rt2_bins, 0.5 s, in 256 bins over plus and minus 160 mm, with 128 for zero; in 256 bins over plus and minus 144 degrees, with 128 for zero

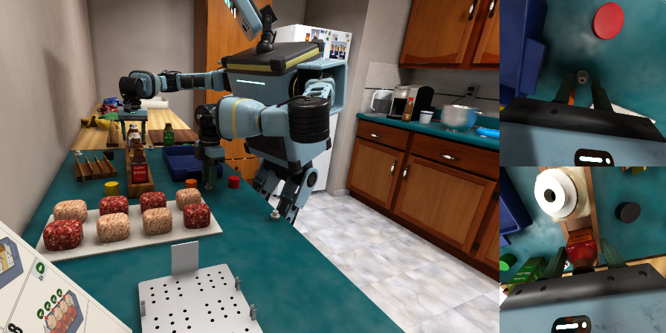R 500 -319 82, 1 -2 -100, 97 -26 1, 62. L 415 149 37, -1 -1 -100, 3 100 -1, 34. Base. Camera 852 867 378, -61 -72 -32, -78 62 7

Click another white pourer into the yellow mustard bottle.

0 128 128 128 128 128 128 110 128 127 121 128 128 129 236 128 128 128
